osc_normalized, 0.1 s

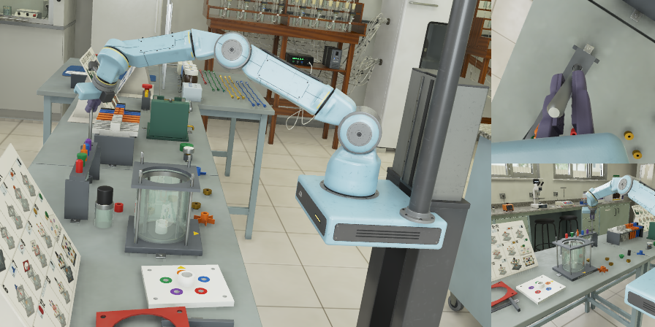R 791 -269 1016, 32 -38 -86, -76 -65 0, 8. Base. Camera 664 1474 1421, -19 -94 -29, -98 16 12

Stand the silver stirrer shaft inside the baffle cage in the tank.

[-0.002, 0.000, 0.007, 0.000, 0.000, 0.000, 1.00, 0.000, 0.000, 0.000]
